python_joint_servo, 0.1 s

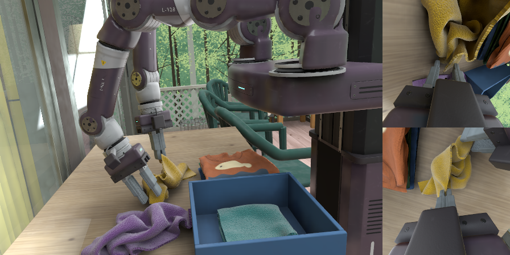R joints -10 39 31 104 49 14 -154, 358 -98 84, -9 17 -98, 91 42 -1, 4. L joints -21 81 -7 82 7 52 -84, 385 39 31, -47 8 -88, -87 15 48, 33. Torso joints 800. Base. Camera 307 716 373, -5 -96 -26, -99 8 -8
right.servo_j([-0.168, 0.678, 0.549, 1.817, 0.848, 0.242, -2.680])
right.gripper.move(0.004)
left.servo_j([-0.374, 1.412, -0.127, 1.438, 0.119, 0.908, -1.467])
left.gripper.move(0.033)
torso.move(0.800)
base.move(0.000, 0.000, 0.000)

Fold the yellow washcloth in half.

right.servo_j([-0.167, 0.676, 0.551, 1.816, 0.852, 0.242, -2.681])
right.gripper.move(0.000)
left.servo_j([-0.368, 1.415, -0.126, 1.437, 0.116, 0.905, -1.470])
